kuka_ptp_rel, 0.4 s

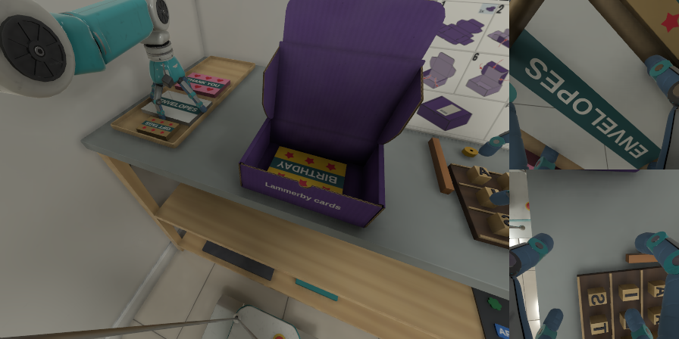R joints 22 38 -22 114 54 -97 89, 412 -237 922, 14 26 -95, 70 -70 -9, 94, tips 0 -54 123, 54 0 123, 0 53 123, -54 0 123. L joints 42 18 17 46 6 -90 -15, 547 420 816, 1 0 -100, -100 5 -1, 108, tips 0 63 123, 91 0 113, 0 -59 124, -88 0 116. Torso joints 535. Base. Head 21 49. Camera 149 28 1126, 61 24 -76, 36 -93 0

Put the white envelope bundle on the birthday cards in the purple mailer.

R: PTP_REL {A1 -0.03, A2 0.02, A3 0.02, A4 0.05, A5 0.01, A6 0.00, A7 0.01}
L: PTP_REL {A1 -0.46, A2 0.01, A3 0.01, A4 2.80, A5 0.09, A6 -2.35, A7 0.15}
L: GRIP(93.6)
L: SET_index({index_x -1.2, index_y 0.0, index_z 1.2})
